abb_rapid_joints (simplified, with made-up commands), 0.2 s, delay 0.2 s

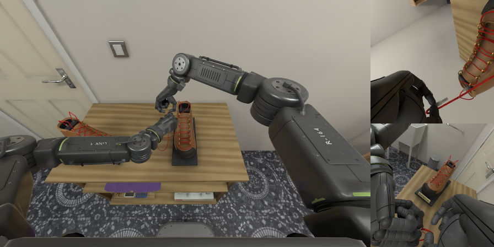R joints 87 7 -89 61 112 -72 -28, 529 74 310, -27 -13 -95, 12 98 -17, 7, tips 14 26 90, 15 53 92, 5 36 62, -8 34 56, -18 33 50. L joints 65 48 -97 127 -22 -54 12, 522 75 292, 95 18 -25, -18 98 0, 0, tips 15 -31 90, 16 -45 92, 5 -37 54, -8 -35 49, -18 -34 44. Torso joints 853. Base. Head 0 50. Camera 132 1 719, 64 0 -77, 0 -100 0
T_ROB_R: MoveAbsJ [87.3,6.9,-89.0,60.6,112.5,-71.5,-27.6], v10, fine, tool0;
T_ROB_R: g_MoveTo 6.5;
T_ROB_R: Set_thumb [14.5,25.7,90.4];
T_ROB_R: Set_index [15.0,53.3,91.6];
T_ROB_R: Set_middle [5.3,36.3,62.1];
T_ROB_R: Set_ring [-8.3,33.8,55.6];
T_ROB_R: Set_little [-18.0,33.1,50.0];
T_ROB_L: MoveAbsJ [64.7,47.7,-96.9,126.7,-22.3,-54.2,12.3], v10, fine, tool0;
T_ROB_L: g_MoveTo 0.0;
T_ROB_L: Set_thumb [14.8,-31.4,90.2];
T_ROB_L: Set_index [16.2,-44.9,91.9];
T_ROB_L: Set_middle [5.2,-36.9,54.4];
T_ROB_L: Set_ring [-8.4,-34.8,49.0];
T_ROB_L: Set_little [-18.3,-34.5,43.7];
Set_torso [853.1];
Set_base [0.0,0.0,0.0];
Set_head [0.1,50.1];

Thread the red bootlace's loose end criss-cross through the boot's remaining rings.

T_ROB_R: MoveAbsJ [87.7,7.2,-88.6,60.1,112.8,-72.5,-28.1], v30, fine, tool0;
T_ROB_R: g_MoveTo 6.1;
T_ROB_R: Set_thumb [14.7,26.0,90.1];
T_ROB_R: Set_index [14.9,53.4,91.6];
T_ROB_R: Set_middle [5.2,36.3,62.0];
T_ROB_R: Set_ring [-8.3,33.4,55.9];
T_ROB_R: Set_little [-17.4,33.1,49.4];
T_ROB_L: MoveAbsJ [63.8,47.4,-95.8,126.3,-21.6,-54.9,14.5], v30, fine, tool0;
T_ROB_L: Set_thumb [15.5,-34.9,88.0];
T_ROB_L: Set_index [16.7,-41.5,89.7];
T_ROB_L: Set_middle [5.1,-36.9,55.1];
T_ROB_L: Set_ring [-8.4,-35.8,48.0];
T_ROB_L: Set_little [-17.7,-33.7,44.1];
Set_base [0.0,-0.1,0.0];
Set_head [0.0,50.0];
